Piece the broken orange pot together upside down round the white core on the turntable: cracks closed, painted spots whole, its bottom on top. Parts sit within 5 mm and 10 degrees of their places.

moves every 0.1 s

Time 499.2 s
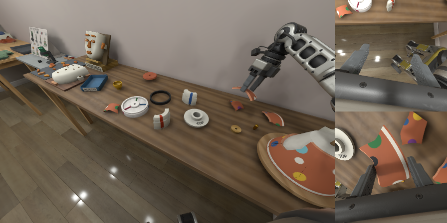C544 R591575360477597494589524539061e604539297 L439510273537585538571500429079e374519235 E490544

B500500415
B500500416
B500500417
B500500419
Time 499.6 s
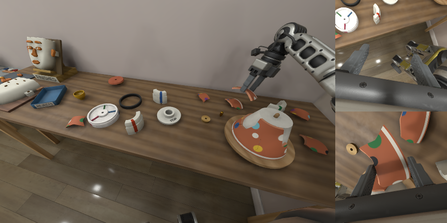C544 R591575360477597494589524539061e605539297 L439510273537585538571500429079e374519236 E490544

B500500421
B500500423
B500500426
B500500430
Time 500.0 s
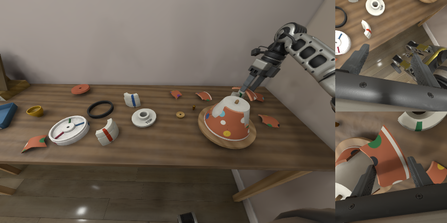C544 R591575360477597494589524539061e605539296 L439510273537585538571500429079e374519236 E490544

B500500434
B500500438
B500500442
B500500447
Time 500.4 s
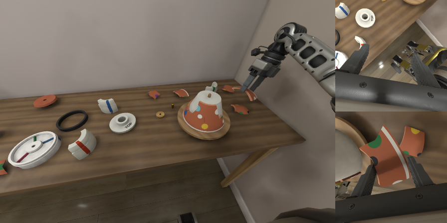C544 R591575360477597494589524539061e605539296 L439510273537585538571500429079e374519237 E490544

B500500452
R499500500 B500500457
B500500462
L499500499 B500500468
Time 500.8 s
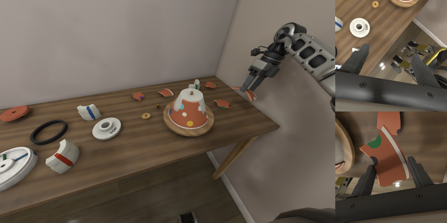C544 R591575360477597494589524539061e606539295 L439510273537585538571500429079e375519238 E490544

B500500474
R499499501 B500500480
B500500486
R499500501500499500500 B500500492
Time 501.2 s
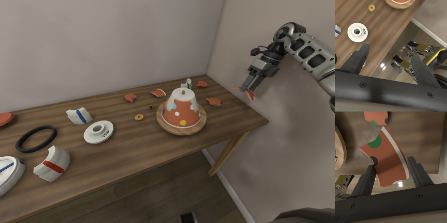C544 R591575360477597494589524539061e606539294 L438510273537585538571500429079e375520239 E490544

hold
hold
R488507498498502504500
R476514496496504509500
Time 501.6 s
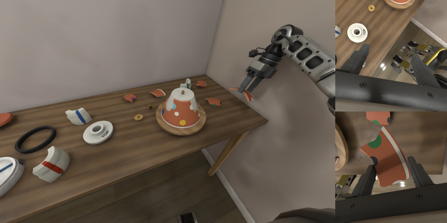C544 R589576360475596493588526539061e606540294 L438510273537585538571500429079e375520239 E490544

R469515496495505512500
R467512495494505514500
R468508495493506515500
R470505496493506515500
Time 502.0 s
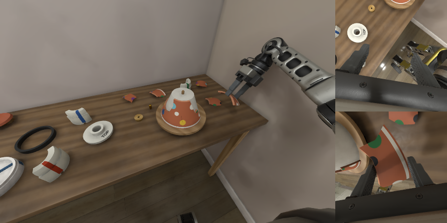C544 R574582358453587487583549527061e605546294 L438510273537585538571500429079e375520239 E490544

R472502496492505514500
R473501496492505514500
R474500497492506514500
R476501497492505514500
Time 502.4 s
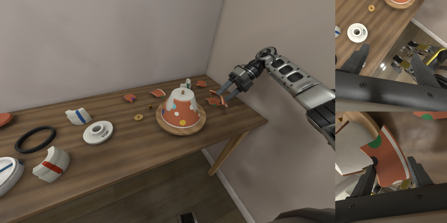C544 R562583356435573481572568513061e602550295 L438510273537585538571500429079e375520239 E490544

R477501497491505514500
R477503497491505514500
R478505497491504514500
R479506497491504513500
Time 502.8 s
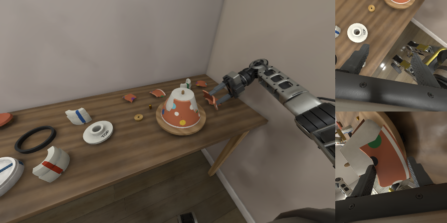C544 R552584355420555477557582499061e599556296 L438510273537585538571500429079e375520239 E490544

R482507497492503511500
R487507498494502509500
R493504499497502505500
hold
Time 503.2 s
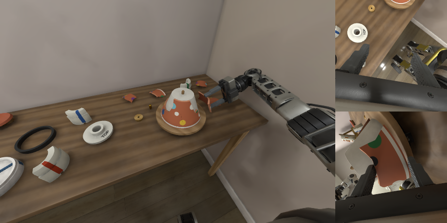C544 R547587354414544477548587490061e597560295 L438510273537585538571500429079e375520239 E490544

hold
R500500500
R499501500
R494504499
R488508497
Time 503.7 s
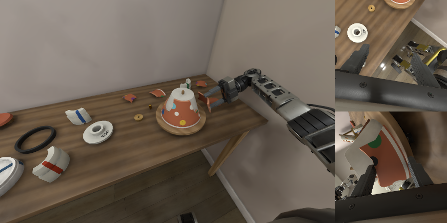C544 R547587354414545477548587491061e597560295 L438510273537585538571500429079e375520239 E490544

R488509497
R491508498
R495506498
R497503499
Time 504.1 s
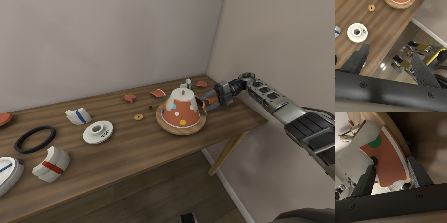C544 R542591353414545477548587490061e596563294 L438510273537585538571500429079e375520239 E490544

R499501500
hold
hold
R501500500500500500510
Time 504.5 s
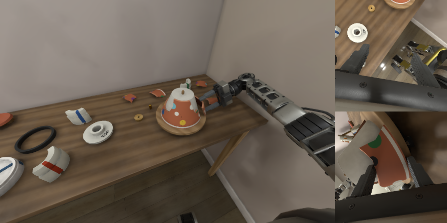C544 R542591353414545477548587491061e596563294 L438510273537585538571500429079e375520239 E490544

R501500500500500500508
hold
R500500500
R502499501
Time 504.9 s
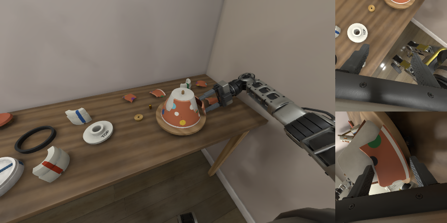C544 R542591353414545477548587491069e596563294 L438510273537585538571500429079e375520239 E490544

R505497502
R507494502502499503500
R506492501506497508500
R504491500510496512500
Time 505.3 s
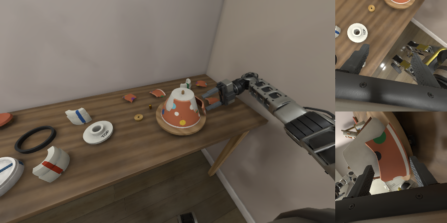C544 R545588354411539477541591497069e596562295 L438510273537585538571500429079e375520239 E490544

R504492501511496513500
R499492499508496510500
R488495497
R482498495
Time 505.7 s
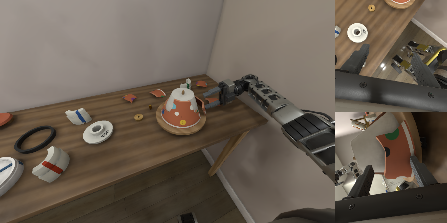C544 R542586353408531476530595508069e595564294 L438510273537585538571500429079e375520239 E490544

R484499496
R487500497
R488500497
R491500497
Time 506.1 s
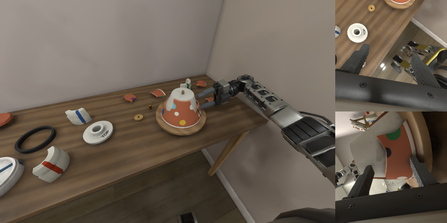C544 R536585352408531476530595507069e595566293 L438510273537585538571500429079e375520239 E490544

R495500498
R498500500
hold
R503499501
R510498503
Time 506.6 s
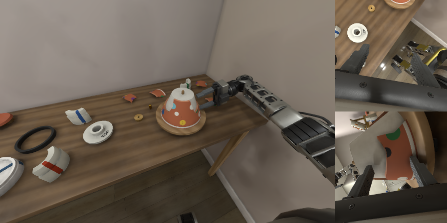C544 R536585351408531476530595507069e595566293 L438510273537585538571500429079e375520239 E490544

R519493505
R525485506
R521484505
hold
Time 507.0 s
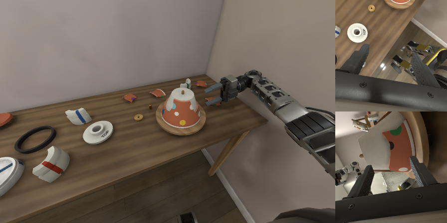C544 R544581354408531477530595507069e596562295 L438510273537585538571500429079e375520239 E490544

R502498501
R500500500
hold
R500496504500500498500
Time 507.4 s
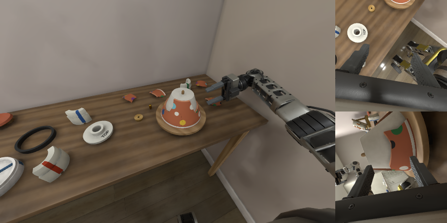C544 R545580354408531476530595507069e596562295 L438510273537585538571500429079e375520239 E490544

R500488511500500495500
R499481517500499491500
R497476521500500488500
R493483518500501491500
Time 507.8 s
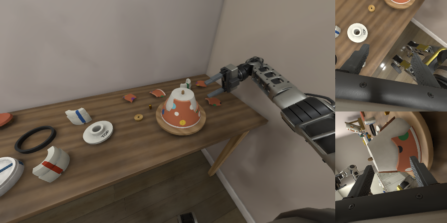C544 R545572361412542476541591507069e592553302 L438510273537585538571500429079e375520239 E490544

R488500511500503498500
R486515507501504503500
R486521505501504507500
R487520506501504508500
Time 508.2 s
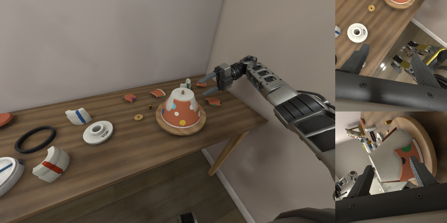C544 R540575364411542480541591506069e588555303 L438510273537585538571500429079e375520239 E490544

R489518506501504508500
R490517503501502506500
R491517498500501503500
R493515496
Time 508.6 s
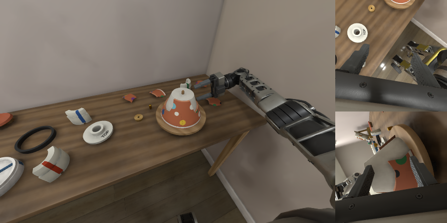C544 R535584365407532484532595506069e585560302 L438510273537585538571500429079e375520239 E490544

R497513496
R500508497
R503504495500501500500
R506504491500502499500
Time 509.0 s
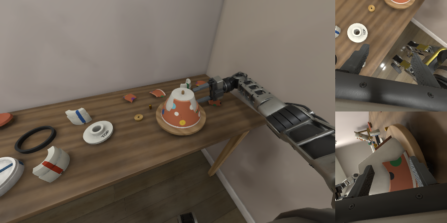C544 R535587364406532485531595506068e587563300 L438510273537585538571500429079e375520239 E490544

R509504486499502499500
R511505480499503499500
R512505476499504499500
R511505473499504499500
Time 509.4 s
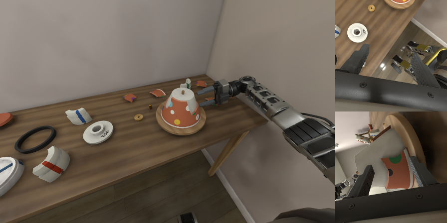C544 R539587357406532490531595504068e598567291 L438510273537585538571500429079e375520239 E490544

R508505472499504499500
R505505471499504499500
R503505470499504498500
R500505470499504498500
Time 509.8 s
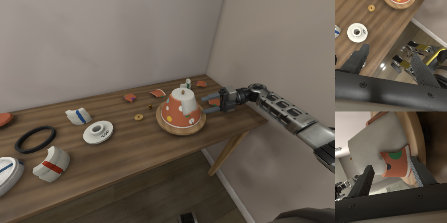C544 R540586345405531497531595502068e610567277 L438510273538585538571500429079e375520239 E490544

R497505471499503498500
R495505473499503498500
R494505477499503498500
R495505482499502498500e509496485
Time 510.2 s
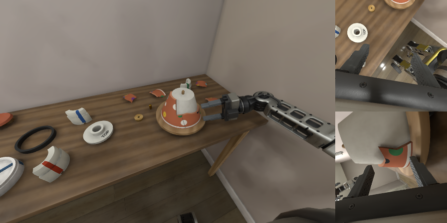C544 R537586335405531503531595500068e617564267 L438510273538585538571500429079e375520239 E490544

R497505487
R500502491498500498500
R503497494
R508487493
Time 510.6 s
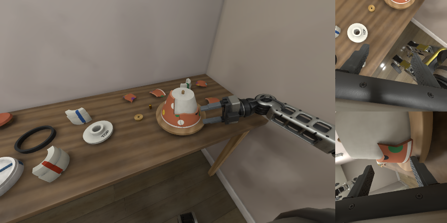C544 R536586331405531504531595499069e619563264 L438510273537585538571500429079e375519239 E490544

R515475490
R514477489
R507489494
hold
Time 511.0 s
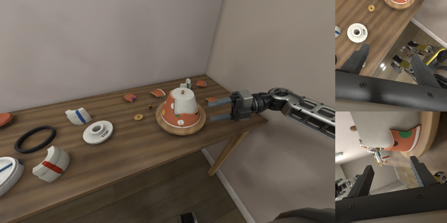C544 R541578328406533504533595499069e624554261 L438509273537585538571500429079e375519240 E490544

hold
R500500500
R501493502501500498540
R502481507502501494540
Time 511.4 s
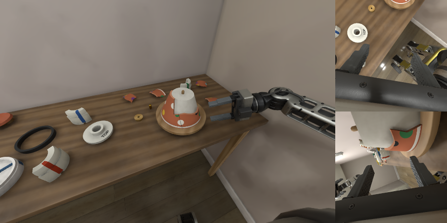C544 R541577328406533504533594499075e624553261 L438509273537585538571500429079e375519239 E490544

R503470512503501490536
R504463516504502487500
R505460518504502485500
R505462519504502484500
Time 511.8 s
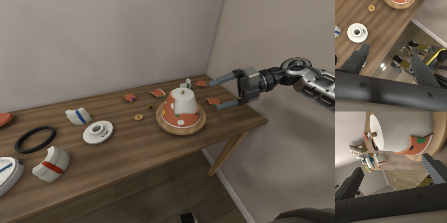C544 R543562334414550508550586503110e623548267 L438510273537585538571500429079e375519239 E490544

R504466519504501484500
R504470519505501484500
R504475518505501484500
R504480517505500484500
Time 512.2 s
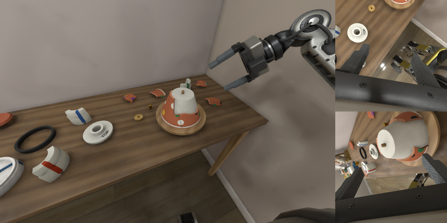C544 R545549342428569513570571507110e616546281 L438510273537585538571500429079e375519239 E490544

R503486517505499483500
R503492517505499483500
R503498516504499484500
R503504515504499484500
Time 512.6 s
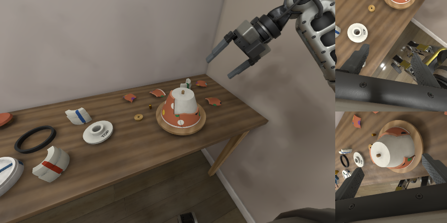C544 R547545350447583517585551513110e608542292 L438510273537585538571500429079e375519239 E490544

R502510513504498485500
R501513510504497488500
R501510507507488490500
R501505503513471490500
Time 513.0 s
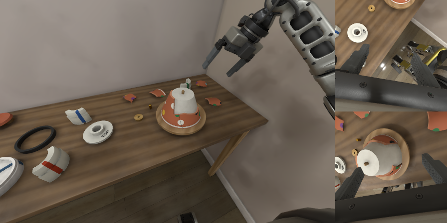C544 R547549354463591520592533524110e604540296 L438510273537585538571500429079e375519239 E490544

R500501501517459490500
R500500500519455490500
R500500500519454490500
R500500499518454490500
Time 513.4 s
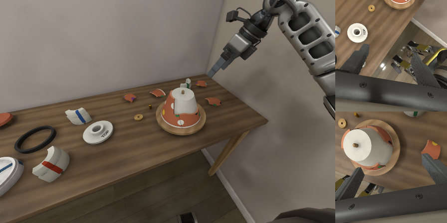C544 R547550354463591521560506580110e604540296 L438510273537585538571500429079e375519239 E490544

R500500500518454489500
R500500500519454489500
R500500500515464492500
R500500500507482496500
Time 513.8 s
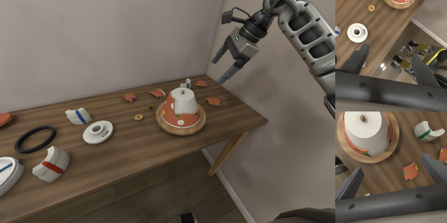C544 R547550354463591521500478597110e605540296 L438510273537585538571500429079e375519239 E490544

R500500500
hold
hold
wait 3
R501500500
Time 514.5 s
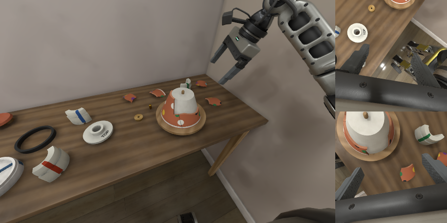C544 R547550354463591521496476597110e604540296 L438510273537585538571500429079e375519239 E490544

hold
hold
hold
B503500504
B510500516
